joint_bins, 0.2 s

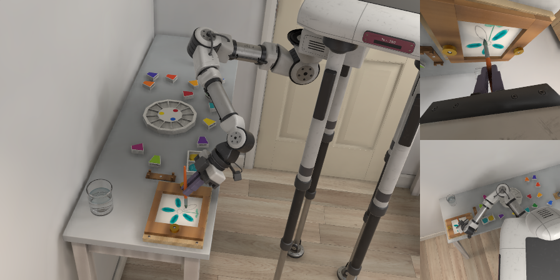R joints -32 107 -107 115 -126 80 -69, 386 551 101, 50 49 -71, -70 71 0, 9. Torso joints 667. Base. Camera -74 1442 1099, 32 -71 -63, -89 -44 5

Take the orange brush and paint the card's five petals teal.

129 129 128 133 128 130 131 1 128 128 128 128
